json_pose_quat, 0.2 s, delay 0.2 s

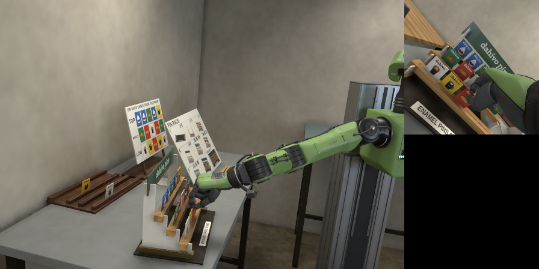R 295 -838 91, -30 -30 -91, -18 -92 36, 0, tips 21 49 120, 21 61 125, 5 35 76, -9 33 67. Base. Camera 1274 -1019 552, -96 18 -23, 17 98 7
{"arm": {"position": [0.295, -0.838, 0.091], "rotation": [0.169, 0.969, -0.116, -0.136], "gripper": 0.000, "thumb": [0.021, 0.049, 0.120], "index": [0.021, 0.061, 0.125], "middle": [0.005, 0.035, 0.076], "ring": [-0.009, 0.033, 0.067]}, "base": [0.000, 0.000, 0.000]}

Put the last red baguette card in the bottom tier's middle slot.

{"arm": {"gripper": 0.005, "thumb": [0.023, 0.033, 0.126], "index": [0.020, 0.070, 0.124], "middle": [0.005, 0.034, 0.077], "ring": [-0.009, 0.032, 0.067]}}
